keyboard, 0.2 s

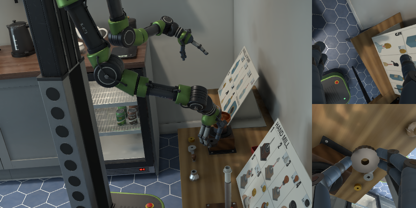R 145 871 1328, -1 100 0, -78 0 -62, 41, tips 0 -29 144, 12 29 146, -12 30 146. L 141 746 2016, 41 91 10, 79 -30 -54, 126, tips 0 75 145, 12 -74 147, -12 -74 147. Base. Camera 974, -5 45 89, 99 10 0

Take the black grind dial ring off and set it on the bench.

R> a2 f30 s4 e8 x15
